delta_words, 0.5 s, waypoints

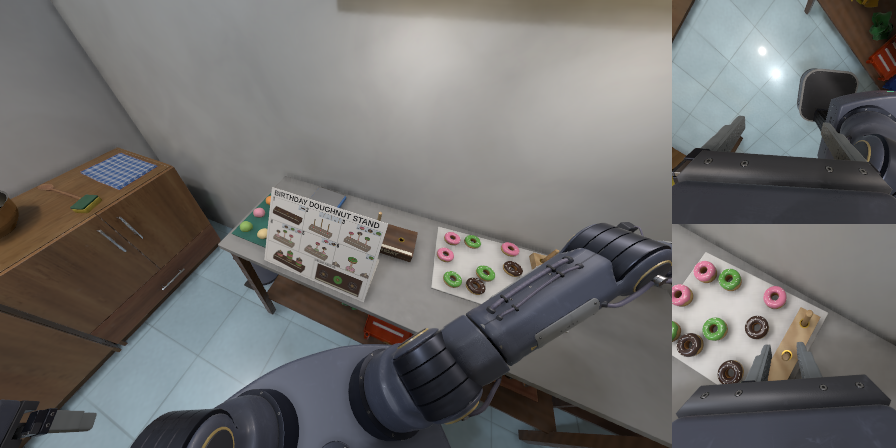R 711 593 352, -11 87 49, 98 0 22, 36. L -432 444 -19, 0 100 0, 96 0 26, 110. Base. Camera 1531, 0 75 66, 100 0 0

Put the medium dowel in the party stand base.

R down 45 away 1 L right 0 B500500500
